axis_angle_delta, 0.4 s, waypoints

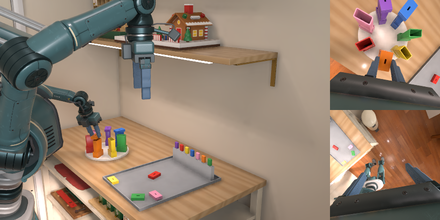R 389 -283 540, 0 0 -100, 0 -100 0, 110. L 289 530 130, 27 18 -95, 79 -60 11, 31. Base. Camera 245 -1128 737, 23 93 -28, 97 -24 -1

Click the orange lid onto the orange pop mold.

right position: -0.1 0.0 0.0
left position: 0.0 0.0 -0.7; rotation: 0.06 0.02 1.00 0.5; gripper: 0.1
